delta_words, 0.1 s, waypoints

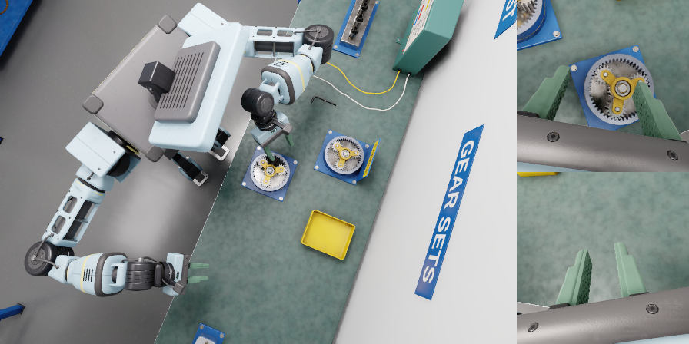R -179 1064 -125, 70 71 -4, -9 4 -100, 26. L 61 1056 260, 35 82 -46, -79 -1 -62, 68. Base. Camera 2103, -1 98 17, 100 1 0

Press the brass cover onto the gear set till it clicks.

R away 1 tipaway 0 L right 20 up 10 away 31 tipaway 0 B500500500
